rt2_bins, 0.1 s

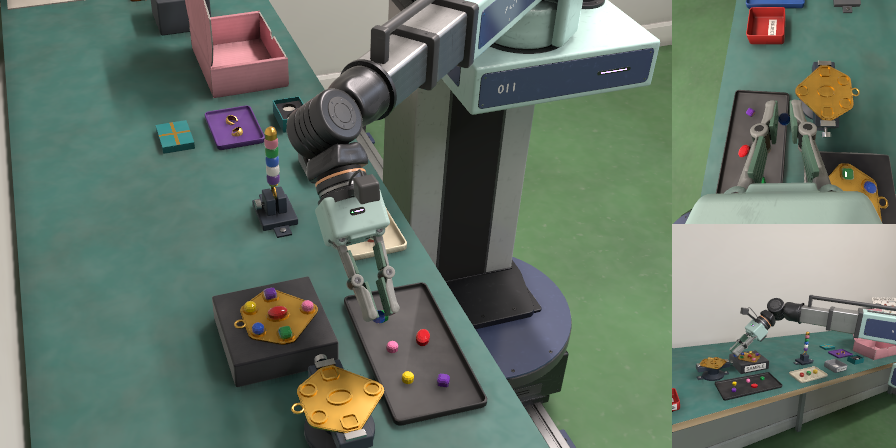R 630 -464 128, 76 6 -65, 8 -100 -1, 14. Camera 1377 -742 858, -76 23 -61, 29 96 0

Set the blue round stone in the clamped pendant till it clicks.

0 140 115 125 128 128 126 255
